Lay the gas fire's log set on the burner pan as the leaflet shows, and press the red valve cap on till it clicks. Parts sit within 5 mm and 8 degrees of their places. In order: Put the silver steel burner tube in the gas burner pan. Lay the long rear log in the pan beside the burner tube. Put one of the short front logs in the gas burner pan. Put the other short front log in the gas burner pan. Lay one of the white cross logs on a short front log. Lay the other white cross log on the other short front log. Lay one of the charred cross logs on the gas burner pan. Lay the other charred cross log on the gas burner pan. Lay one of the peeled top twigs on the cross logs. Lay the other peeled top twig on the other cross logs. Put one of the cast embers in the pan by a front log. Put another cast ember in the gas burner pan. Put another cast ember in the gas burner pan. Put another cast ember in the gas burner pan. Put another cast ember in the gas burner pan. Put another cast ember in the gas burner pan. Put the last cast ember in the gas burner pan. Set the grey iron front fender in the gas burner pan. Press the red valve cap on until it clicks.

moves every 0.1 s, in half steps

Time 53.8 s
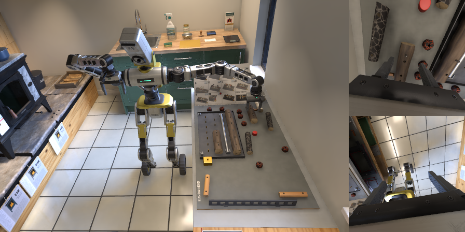C537 R394680553500600500400500504110e332637587 L614738567499600500400499504067e566681621

hold
hold
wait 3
L501500507
L503500517
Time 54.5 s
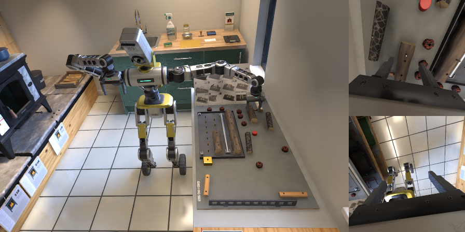C537 R394680553500600500400500504110e332637587 L614738567500600500400500504067e566681621

L505502527
L505502531
L502500528
L500500518
